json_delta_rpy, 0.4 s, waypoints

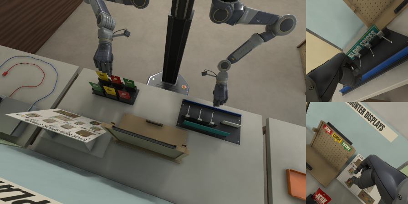R 509 -237 296, 41 10 -91, 88 22 42, 1, tips 16 33 123, 16 56 124, 6 43 74, -10 40 65, -21 40 59. L 387 359 62, 21 20 -96, -97 -5 -22, 0, tips 16 -34 123, 16 -55 124, 6 -44 74, -10 -40 65, -21 -40 59. Base. Camera 870 99 874, -42 -13 -90, -29 96 0

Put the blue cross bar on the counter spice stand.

{"right": {"position": {"x": 0.0, "y": -0.2, "z": -0.1}, "grip": 0.05, "thumb": {"thumb_x": -1.2, "thumb_y": -1.0, "thumb_z": 1.5}, "index": {"index_x": -1.3, "index_y": 5.3, "index_z": 1.6}, "middle": {"middle_x": 0.0, "middle_y": 0.0, "middle_z": 0.7}, "ring": {"ring_x": 0.0, "ring_y": 0.0, "ring_z": 1.1}, "little": {"little_x": 0.2, "little_y": 0.1, "little_z": 0.8}}, "left": {"position": {"x": -0.2, "y": -0.3, "z": 0.6}, "grip": 0.05, "thumb": {"thumb_x": -0.9, "thumb_y": 2.5, "thumb_z": 1.6}, "index": {"index_x": -1.6, "index_y": -6.8, "index_z": 2.1}, "middle": {"middle_x": 0.0, "middle_y": 0.0, "middle_z": 0.4}, "ring": {"ring_x": 0.0, "ring_y": 0.0, "ring_z": 1.0}, "little": {"little_x": 0.0, "little_y": 0.1, "little_z": 0.8}}, "base": {"forward": -0.1, "left": -0.1, "turn_left": 0.0}}
